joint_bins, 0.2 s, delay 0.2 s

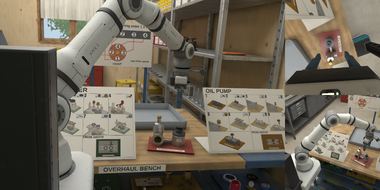R joints 52 37 81 0 62 56, 436 -485 208, -1 0 -100, -95 31 1, 80. Torso joints 562. Base. Camera -598 -145 476, 96 -17 -22, -16 -99 5

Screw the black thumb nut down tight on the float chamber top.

done
